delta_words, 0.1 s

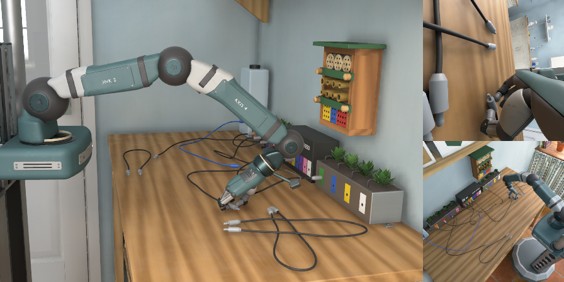R 59 480 1288, -31 85 43, -81 0 -58, 9, tips 17 30 106, 18 64 107, 6 43 74. Base. Camera 479, 0 22 97, 100 -2 0

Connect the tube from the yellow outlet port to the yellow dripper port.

R down 1 tipaway 0 close 6t500505500i500496500m500500500 B500500500
